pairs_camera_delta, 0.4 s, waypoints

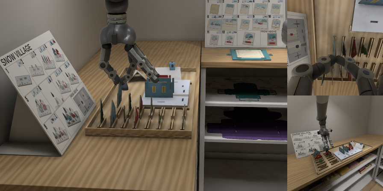R -76 -56 1486, 2 95 31, 99 2 -12, 0, tips 0 -10 175, 30 113 167, 0 9 178, -30 117 164. Base. Camera 531, -2 -95 -31

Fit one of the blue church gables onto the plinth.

position x=+37 y=-62 z=+48 rotation rx=-0.2 ry=+0.8 rz=-1.9 thumb thumb_x=+0 thumb_y=+27 thumb_z=-16 index index_x=+0 index_y=-4 index_z=+3 middle middle_x=+0 middle_y=-42 middle_z=-28 ring ring_x=+0 ring_y=-9 ring_z=+6 | base forward=+0 left=+0 turn_left=+0.0
